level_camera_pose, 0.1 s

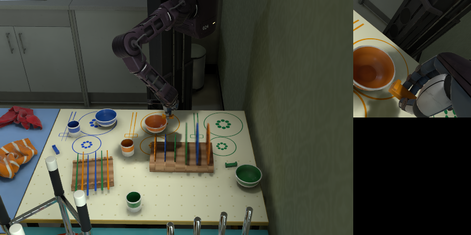R -31 1042 1378, 0 100 -1, 9 1 100, 11, tips 13 27 104, 20 50 105, 6 50 105, -8 35 47, -18 35 43. Base. Camera 1177, 0 61 79, 100 -1 0
R492760594500600499509501600011t500500500i500500500m500500500r500500500l500500500 B500500500

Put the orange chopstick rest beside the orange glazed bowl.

R476761596500600499507501600000t501516494i499493497m499492496r500499501
